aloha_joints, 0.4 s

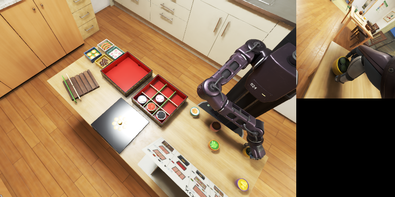R joints 84 -1 -104 110 60 -46 33, 296 216 32, 0 0 -100, 2 100 0, 43, tips 13 2 105, 13 77 105, 5 37 62, -8 34 55, -17 33 50. Torso joints 592. Base. Camera 824 19 879, -27 -38 -89, -83 56 2
[1.468, -0.021, -1.814, 1.912, 1.040, -0.809, 0.584, 0.53, 0.013, 0.002, 0.105, 0.013, 0.077, 0.105, 0.005, 0.037, 0.062, -0.008, 0.034, 0.055, -0.017, 0.033, 0.050, 0.592, 0.000, 0.000, 0.000]

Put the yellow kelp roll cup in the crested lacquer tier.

[1.468, -0.021, -1.814, 1.912, 1.041, -0.809, 0.584, 0.42, 0.013, 0.006, 0.105, 0.013, 0.070, 0.105, 0.005, 0.037, 0.062, -0.009, 0.034, 0.055, -0.017, 0.033, 0.050, 0.592, 0.000, 0.000, 0.000]
